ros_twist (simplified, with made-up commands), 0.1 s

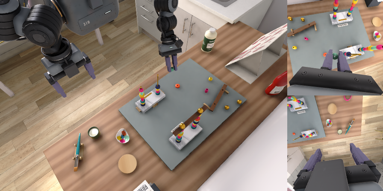R 530 -313 432, 0 0 -100, 0 -100 0, 94. L 553 98 197, 46 -21 -86, -42 -91 0, 19. Base. Camera 949 -357 894, -44 31 -84, 64 77 -6

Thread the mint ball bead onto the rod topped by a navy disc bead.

right_twist: {linear: {x: 0.000, y: 0.000, z: 0.000}, angular: {x: 0.00, y: 0.00, z: 0.00}}
right_gripper: {position: 0.094}
left_twist: {linear: {x: -0.069, y: -0.166, z: 0.106}, angular: {x: 0.00, y: -0.02, z: -0.24}}
left_gripper: {position: 0.016}
cmd_vel: {linear: {x: 0.000, y: 0.000}, angular: {z: 0.00}}
